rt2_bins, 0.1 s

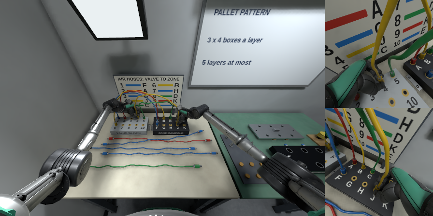R 574 -103 74, -7 33 -94, 100 7 -5, 8, tips 15 35 124, 24 57 125, 6 59 125, -10 43 56, -22 42 51. L 634 181 69, -9 -37 -93, -99 14 4, 8, tips 16 -35 124, 24 -58 125, 6 -58 124, -10 -43 57, -22 -42 51. Base. Head 0 40. Camera 89 0 616, 76 0 -65, 0 -100 0

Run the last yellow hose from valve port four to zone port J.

0 128 128 126 129 128 128 255 128 129 127 128 128 128 128 128 128 128 128 128 128 128 128 128 128 126 128 128 128 255 128 128 128 128 128 128 128 128 128 128 128 128 128 128 127 128 128 128 128 128
